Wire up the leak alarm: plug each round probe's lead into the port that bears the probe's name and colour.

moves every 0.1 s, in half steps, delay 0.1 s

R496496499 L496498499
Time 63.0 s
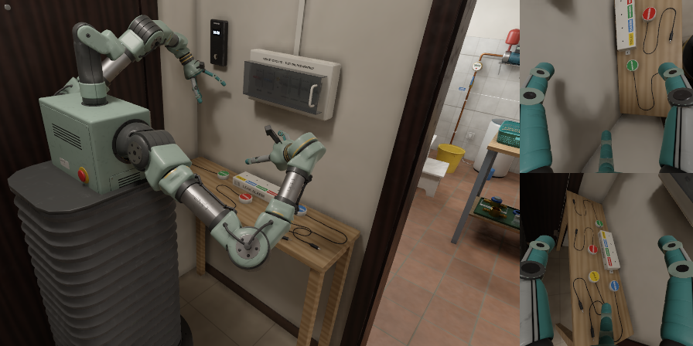C526 R518605495470546583592492537142t500418647i571541647m429541647e503623403 L447591626555584500474517405142t500582647i571459647m429459647e403527558

B497497499
B488491495
B476482490
R498498486 B465474486
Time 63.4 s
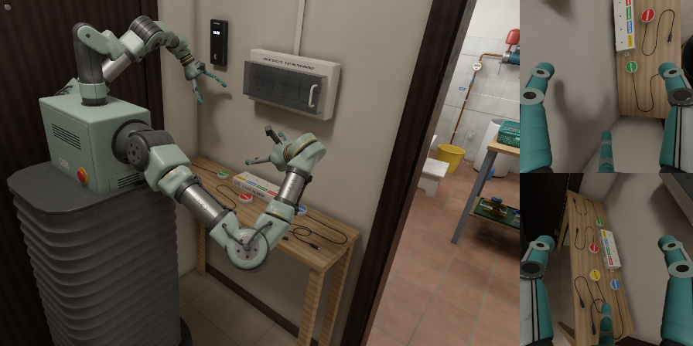C526 R518605489471547583593492536142t500418647i571541647m429541647e502623394 L449592621555584498472516405142t500582647i571459647m429459647e405527551

B457468484
B453465482
B453464481
B456467482
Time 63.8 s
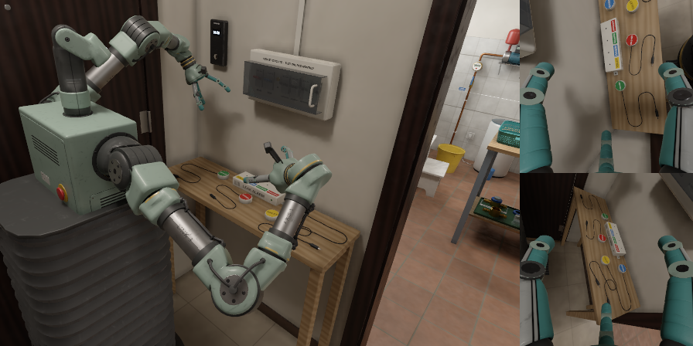C526 R519605454476546586595492531142t500418647i571541647m429541647e498623364 L457590589554584496467517407142t500582647i571459647m429459647e409527525

B463472485
B473479489
B484488494
B495494495
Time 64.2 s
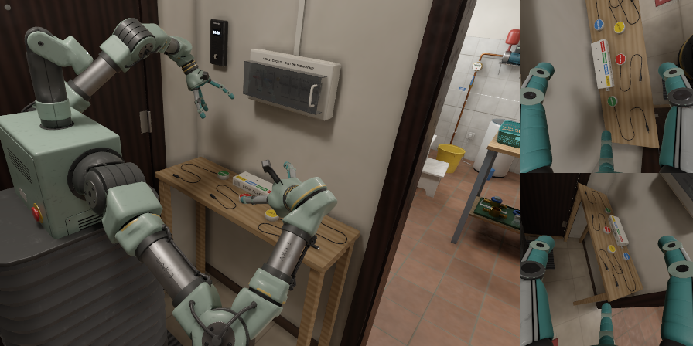C526 R518605434479546586596492528142t500418647i571541647m429541647e495622345 L461590571554584494464517408142t500582647i571459647m429459647e410528510

B505491488
B512480473
B517467457
B521457444
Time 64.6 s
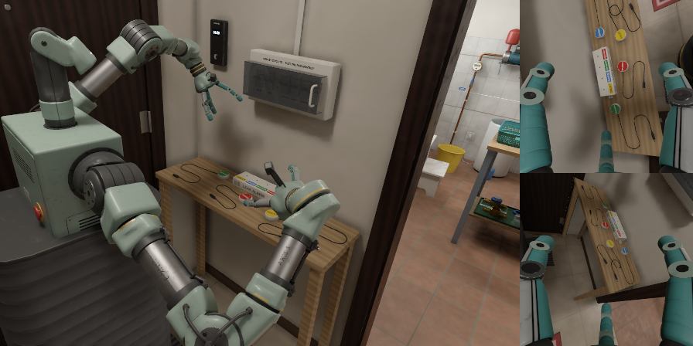C526 R525605425486547587598492520142t500418647i571541647m429541647e496623334 L478592566554583489457516411142t500582647i571459647m429459647e425528505

B523450436
B524446432
B524447433
B522453439
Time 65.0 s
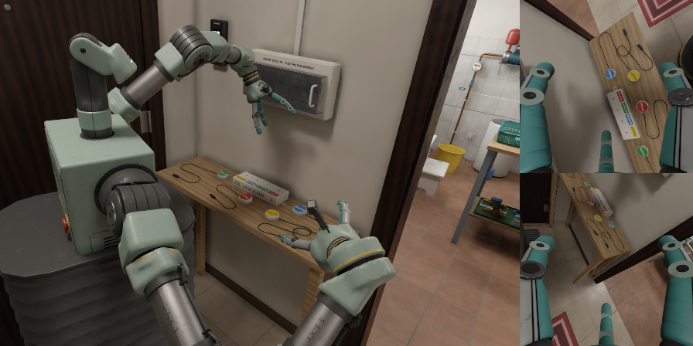C526 R547606385503546589600492500142t500418647i571541647m429541647e498623305 L529591533550584480440517422142t500582647i571459647m429459647e462527486

B519461448
B515470460
B509482475
hold
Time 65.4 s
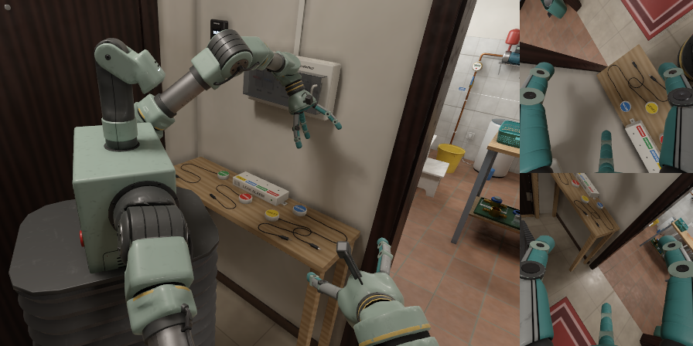C526 R554606361514546588599492488142t500418647i571541647m429541647e496623288 L555591510547584474431517430142t500582647i571459647m429459647e483527472

hold
hold
hold
hold
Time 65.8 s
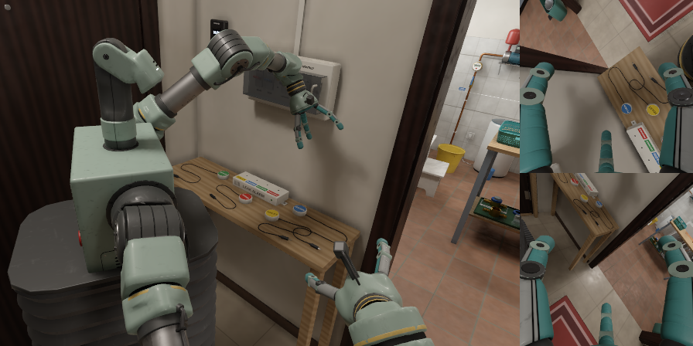C526 R552605363514547587599491488142t500418647i571541647m429541647e496623288 L553591512548584473431517429142t500582647i571459647m429459647e483527473

hold
hold
hold
hold
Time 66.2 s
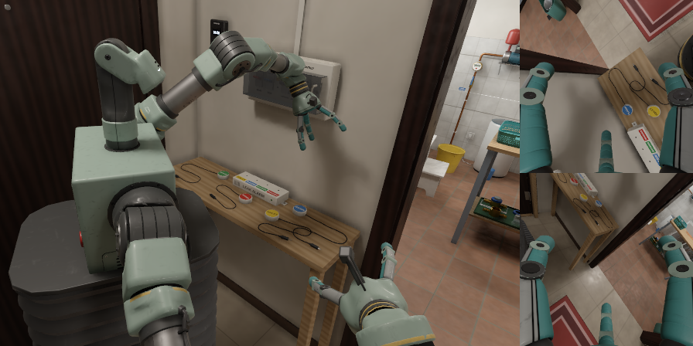C526 R554606361514546587599492488142t500418647i571541647m429541647e496623288 L555591510547584473431517430142t500582647i571459647m429459647e483527472

hold
hold
hold
hold
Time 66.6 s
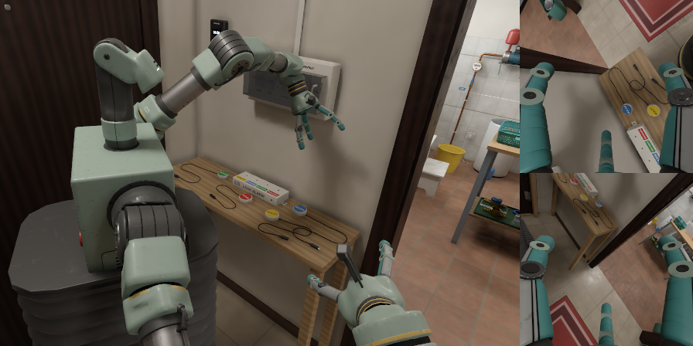C526 R553605362514546587599492488142t500418647i571541647m429541647e496623288 L554591511548584473431517430142t500582647i571459647m429459647e483527472

hold
hold
hold
hold
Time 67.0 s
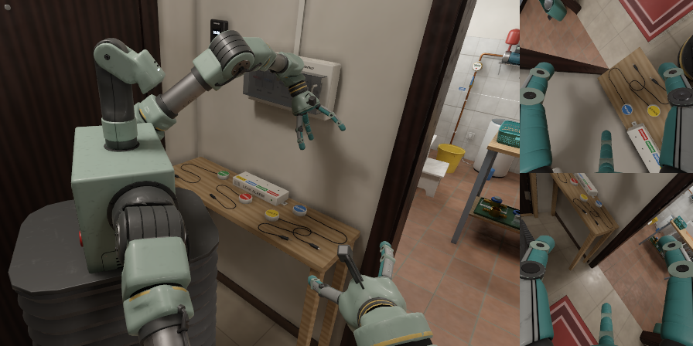C526 R554606362514546587599492488142t500418647i571541647m429541647e496623288 L554591511547584473431517430142t500582647i571459647m429459647e483527472

hold
hold
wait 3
L487510510500494497500t500494500i495503500m505503500
L474526521496488495500t500488500i489506500m511506500
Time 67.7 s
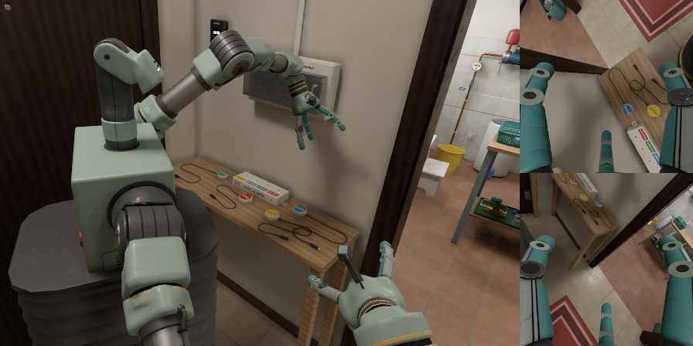C526 R554605362514546587599492488142t500418647i571541647m429541647e496623288 L554591511548584473431517430142t500582647i571459647m429459647e483527472

L456552539496476489500t500488500i490506500m510506500
L438572559498464483500t500491500i491505500m509505500
L421582576504454478500t500494500i490506500m509506500
L408578589512448477500t500495500i490506500m510506500
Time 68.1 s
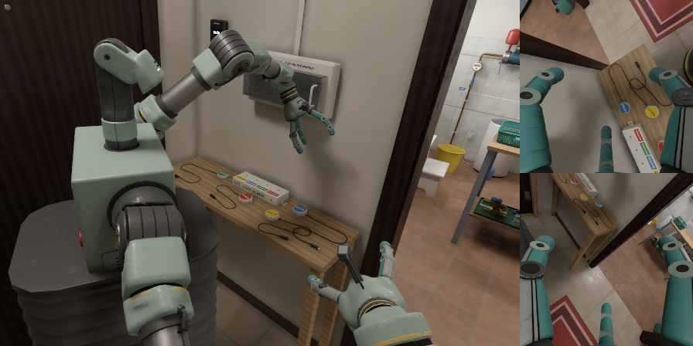C526 R554606362514546587599492488142t500418647i571541647m429541647e496623288 L547600518557580479443520420120t500568647i559466647m441466647e483527472

L400568597522446477500t500495500i490505500m509505500
L394558601530446480500t500494500i490505500m510505500
L390548600539450484500t500493500i490506500m510505500
L386540599546452489500t500492500i490506500m510506500
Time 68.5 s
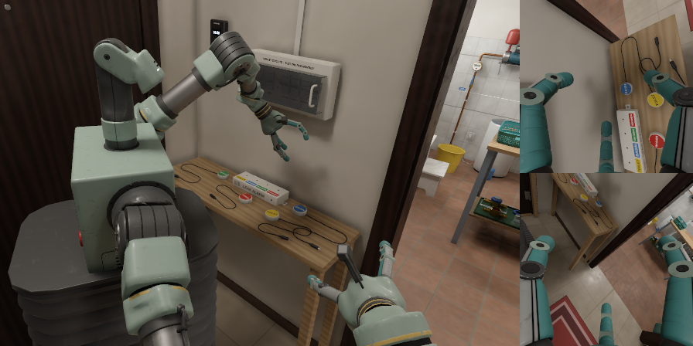C526 R553605362514546587599492488142t500418647i571541647m429541647e496623288 L532611535569571508474536410097t500561647i547473647m453473647e485529473

L381532595554456495500t500491500i490506496m510506497
L378528593557458500500t500491499i490506491m510506492
L374526591561462508500t500491500i489506488m510506489
L372524587565466514500t500490498i490506490m510506489e555598514
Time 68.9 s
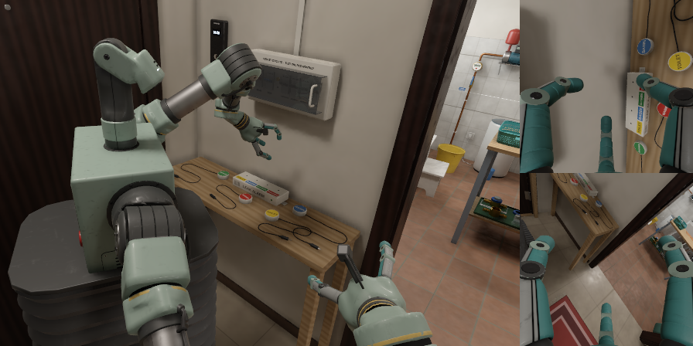C526 R554606362514546587599492488142t500418647i571541647m429541647e496623288 L512617552565561545497562421070t500550647i533481641m466480642e492539474

L370524583567470520500t500488493i490506494m510506493e556616522
L367524580571474526500t500488489i492505497m509505496e555636534
L368528579575480534500t500488488i498501498m502501498e550662547
L368532576577486540500t500490492i497502499m503502499e535688564
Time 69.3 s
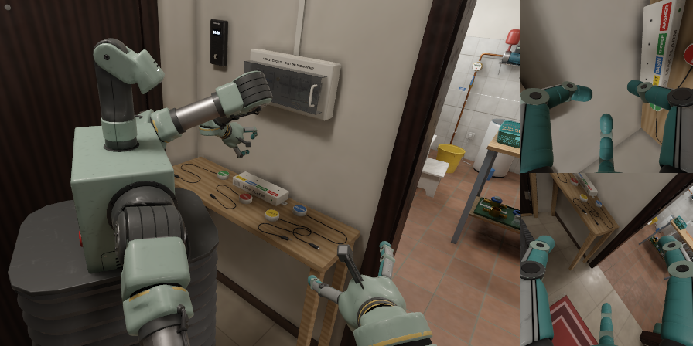C526 R554605362514546587599492488142t500418647i571541647m429541647e496623288 L491621566548544576498587450043t500536638i522487633m477487633e501560480

L369538574578494546500t500492496e514708581
L372542571577504548500t500494499e489724594
L377546567573516550500t500504503i497502499m504502499e454730608
L379548561568526549500t500496498i486508491m514508491e416734612
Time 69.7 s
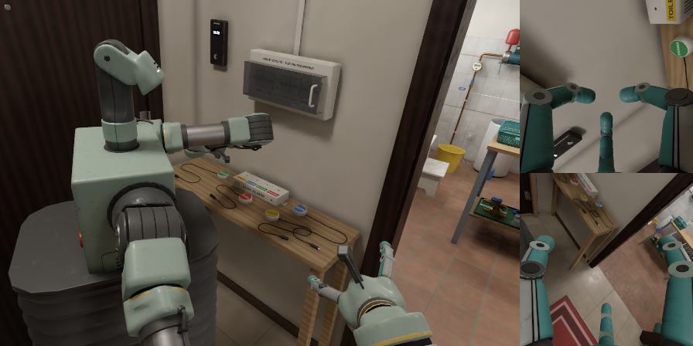C526 R554606362514546587599492488142t500418647i571541647m429541647e496623288 L469628579539518590475596492034t500526633i521488632m479488632e500595496

L382546554560538547500t500499499i501500500m500500501e375730609
L385542546546550545500t500496499i503498502m497498502e342724597
L395532536530558543500
L406524529514564541500
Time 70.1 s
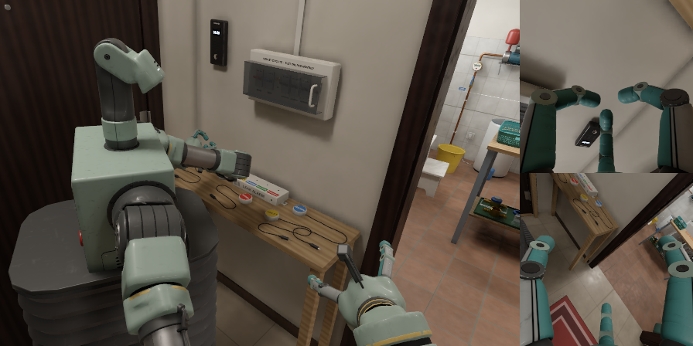C526 R553605362514546587599492488142t500418647i571541647m429541647e496623288 L451635589556501583453583530029t500525633i518490631m482489632e477633513

L420516520497566540500t500499500
L431510516483564540500
L443506512465560544500
L451502508450554550500
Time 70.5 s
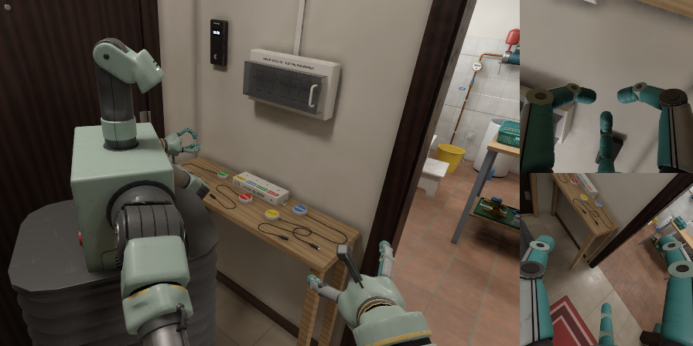C526 R553605362514546587599492488142t500418647i571541647m429541647e496623288 L438638592580518557450572548031t500524633i520488633m480488632e433658519

L460500507438544556500
L467502508432530561500e245406556
L472502507429512564500
L477504508431498568500
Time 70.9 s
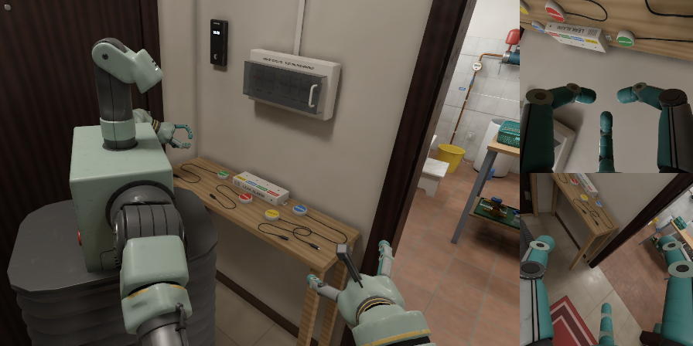C526 R553605362514546587599492488142t500418647i571541647m429541647e496623288 L432639593578559522437568537031t500524633i520488633m480488632e389647528

L478504509434482571500
L478508509440470570500
L477512510446456569500e474352558
L477516510452446567500
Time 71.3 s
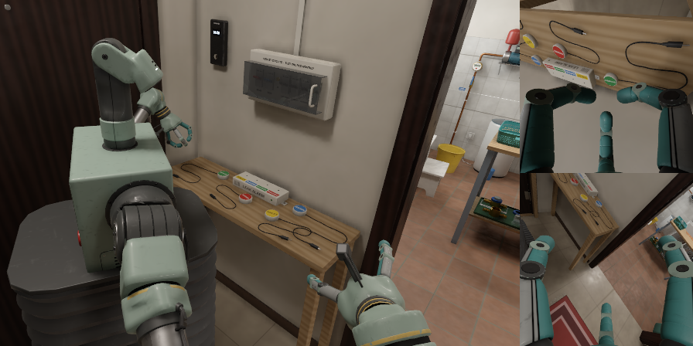C526 R553605362514547587599492488142t500418647i571541647m429541647e496623288 L427642594546589499411546506031t500524633i520488633m480488632e375620539

L475526514462436561500
L474538515470426557500
L473558522481420548500
L472576531490416540500
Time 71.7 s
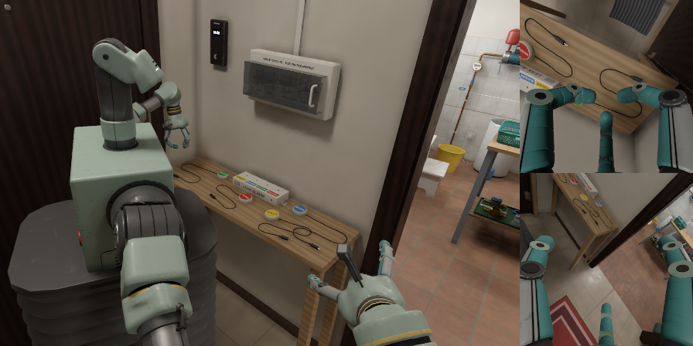C526 R553605362514547587599492488142t500418647i571541647m429541647e496623288 L423647596514598488407509464031t500524633i520488633m480488633e378602546

L468594543503418530500e522472511
L465604554516426519500
L469594552519442512500
L476572542518462506500
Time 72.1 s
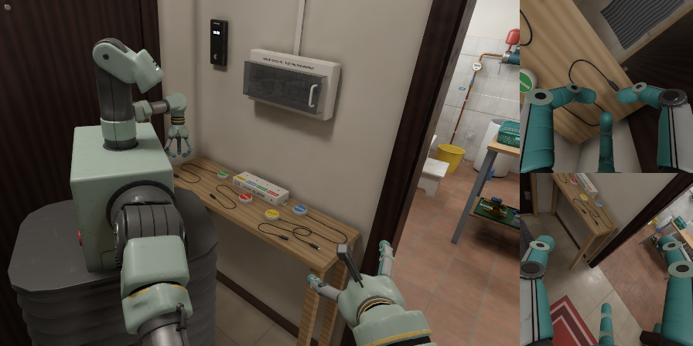C526 R553605362514547587599492488142t500418647i571541647m429541647e496623288 L417663604501600493433495426031t500524633i520488633m480488633e381599547

L486544525513478502500
L494520511
hold
hold
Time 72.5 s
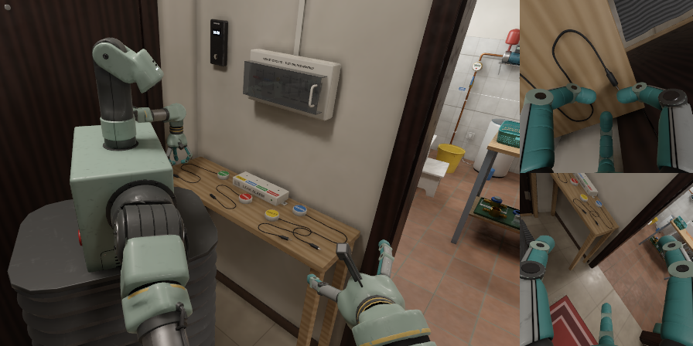C526 R553605362514547587599492488142t500418647i571541647m429541647e496623288 L415671608500600499444499417031t500524633i520488633m480488633e382602547

hold
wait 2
L497496498
L496494495
hold
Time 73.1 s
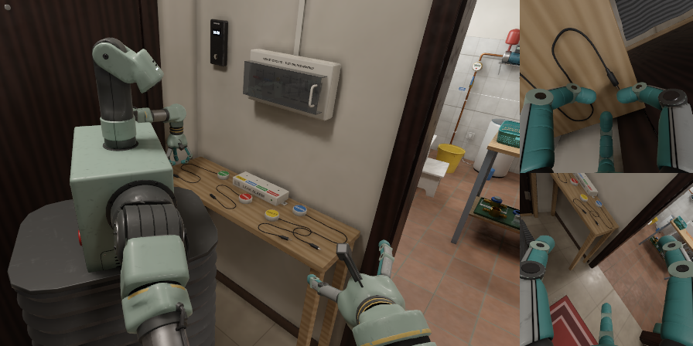C526 R553605362514547587599492488142t500418647i571541647m429541647e496623288 L415671608500600500444500417031t500524633i520488633m480488633e382602547

hold
hold
hold
L499512494
L499530492
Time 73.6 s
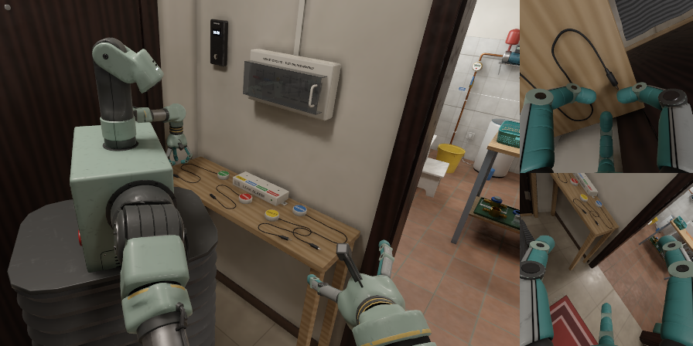C526 R553605362514547587599492488142t500418647i571541647m429541647e496623288 L415671608500600500444500417031t500524633i520488633m480488633e382601547

L499558484
L499576484
L500576487501500498500
L499566492
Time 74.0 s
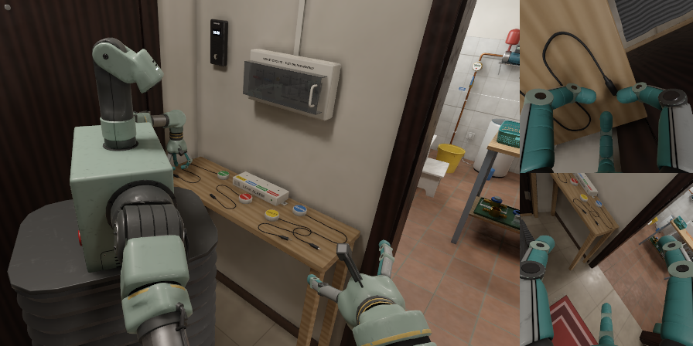C526 R553605362514547587599492488142t500418647i571541647m429541647e496623288 L415681606500600500444500417031t500524633i520488633m480488633e382609546

L501544496
L500526497
hold
hold
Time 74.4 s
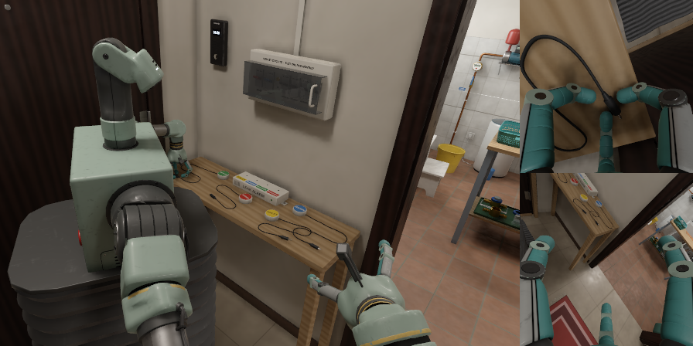C526 R553605362514547587599492488142t500418647i571541647m429541647e496623288 L415689606500600500443500417031t500524633i520488633m480488633e383614545

hold
Lt500495500i496502500m503502500
Lm504503500
Lt500495500i496503500
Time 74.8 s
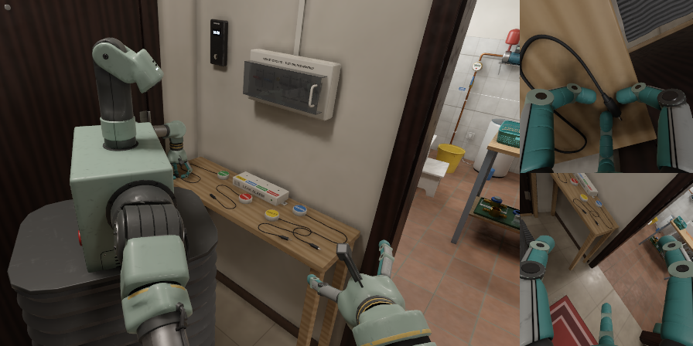C526 R553605362514547587599492488142t500418647i571541647m429541647e496623288 L415689606500600500443500418026t500520633i518489633m481489633e383614545

Lt500496500i496503500m504503500
Lt500497500i496503500m504502500
Lt500496500i496502500m504502500
Lt500501500i495502500m501500500
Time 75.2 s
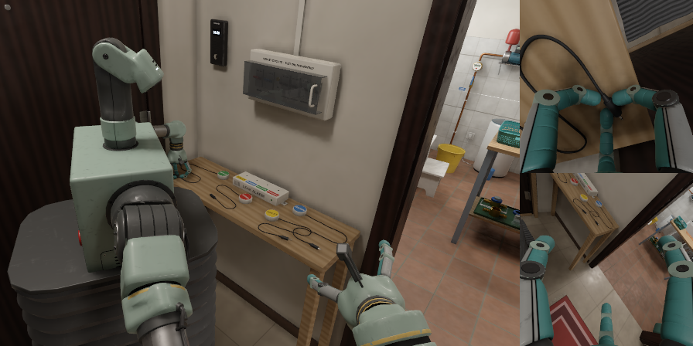C526 R553605362514547587599492488142t500418647i571541647m429541647e496623288 L415689606500600500443500418017t500517633i514492633m486492633e383614545

Li495502500
Li495503500
Li495503500
Lt500499499i499501499m501501499
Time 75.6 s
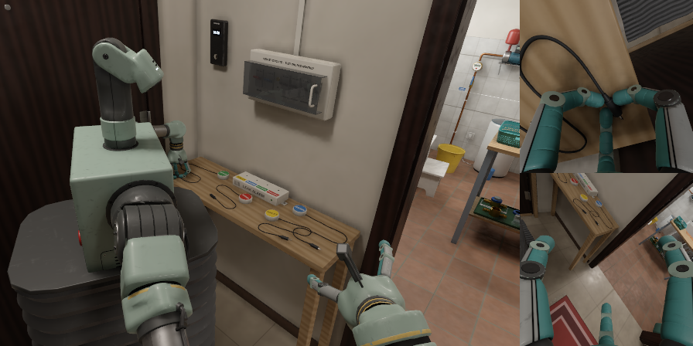C526 R553605362514547587599492488142t500418647i571541647m429541647e496623288 L415689606500600500443500418014t500518633i509494633m486491633e383614545

Lt500495497i496503496m506504496
Lt500491495i492505492m510506493
Lt500490494i490507491m512507492
Lm508505495
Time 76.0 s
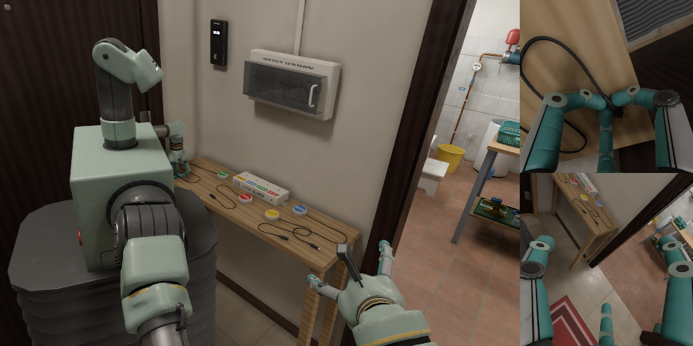C526 R553605362514547587599492488142t500418647i571541647m429541647e496623288 L415689606500600500443500418007t500516632i505495630m492493630e383614545

Lt500490495i493508494m506506496
hold
Lm505507496
Lm505507495
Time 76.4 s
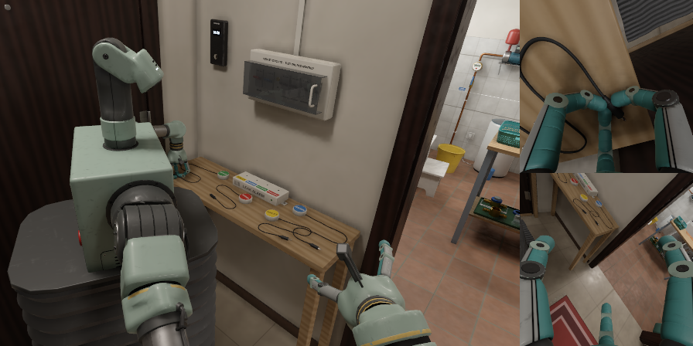C526 R553605362514547587599492488142t500418647i571541647m429541647e496623288 L415689606500600500443500418006t500515632i505495631m492493630e383614545

hold
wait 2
Li494509493
L500492497
L500480500
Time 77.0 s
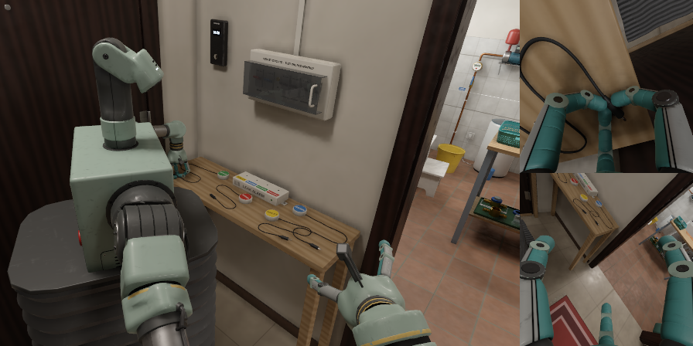C526 R553605362514547587599492488142t500418647i571541647m429541647e496623288 L415689606500600500443500417006t500516632i505495631m492493630e383614545

L504460505502496497500
L512436514505492494500i495509494m504508495
L522412527510486487500
L536396539514478481500
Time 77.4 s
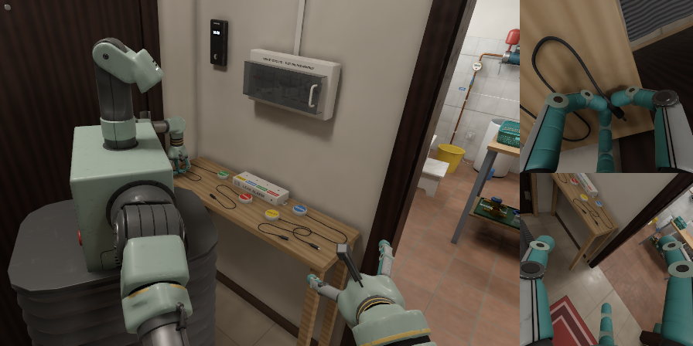C526 R553605362514547587599492488142t500418647i571541647m429541647e496623288 L417680608504600503447504415006t500516632i505495631m492494630e382608546

L552392541518474476500
L568400539519470472500e500466507
L588414523518468469500e499482504
L605432507518466469500e500494503
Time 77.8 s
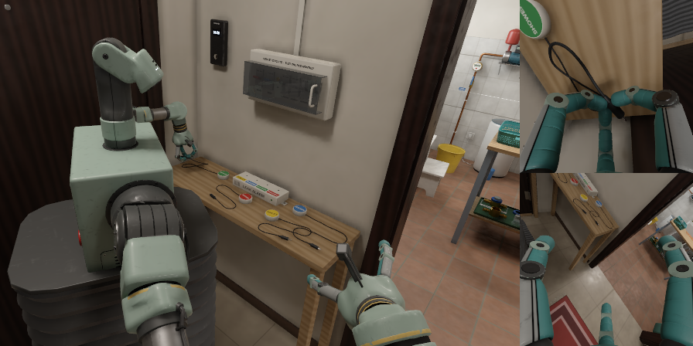C526 R553605362514547587599492488142t500418647i571541647m429541647e496623288 L428664615517597515463520409006t500516632i505495631m492494630e381601547

L619446492517468468500
L630456480516468465500t500490493i496510494m504508495
L634464471515470464500
L634472461515470464500e515508504
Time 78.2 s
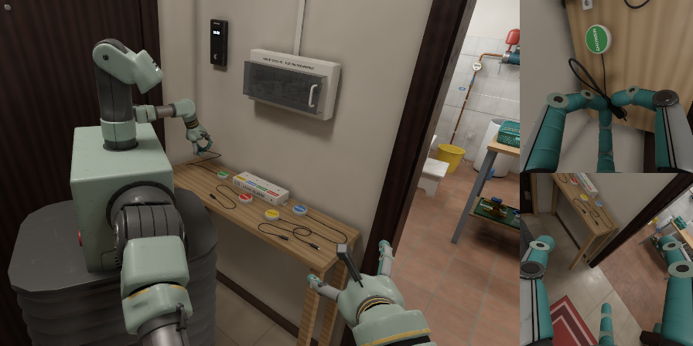C526 R553605362514547587599492488142t500418647i571541647m429541647e496623288 L450656614531591528486534407006t500516632i505496631m492494630e382600548

L630480450512474464500e518522503
L627492438511476466500e521550498
L622500427508478466500i496510495m503508496e531574496
L621506419507480468500
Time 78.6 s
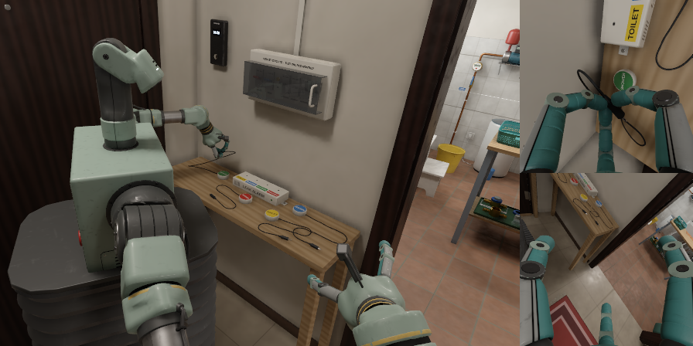C526 R553605362514547587599492488142t500418647i571541647m429541647e496623288 L472654605542582540507540409006t500516632i505496631m492494630e385606548

L620508413507480468500
L617512411507482468500
L617512411507482468500
L617512411507482468500
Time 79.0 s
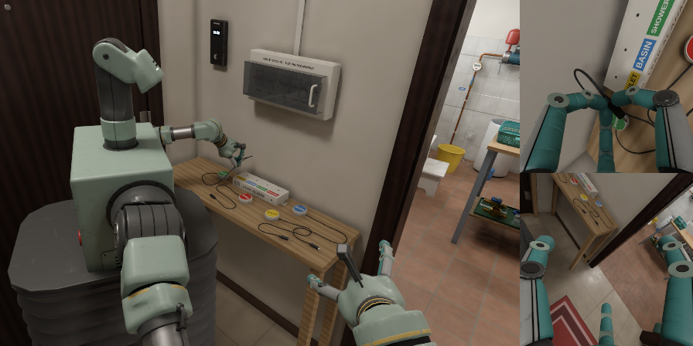C526 R553605362514547587599492488142t500418647i571541647m429541647e496623288 L493656590551571548524541412006t500516632i505496631m491494631e395624545

L616514419505484466500
L614518435505484466500
L608526463505484466500
L602534494505486466500
